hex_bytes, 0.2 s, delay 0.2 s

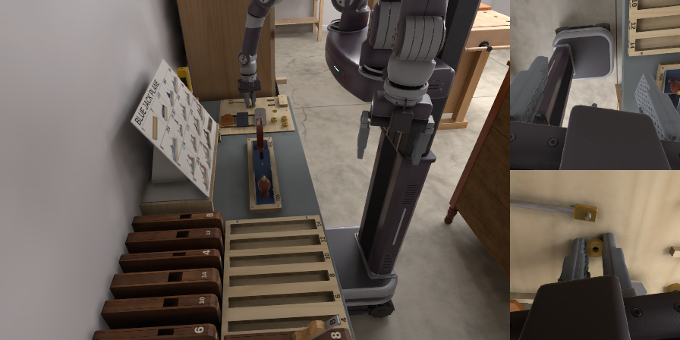R -53 703 1384, 1 100 0, 95 -1 30, 19. L 249 393 538, 0 100 1, -97 0 24, 94. Base. Camera 716, -3 62 79, 100 5 0

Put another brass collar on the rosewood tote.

7267DF6BE800800800D707FC8017FF800800800000800800800
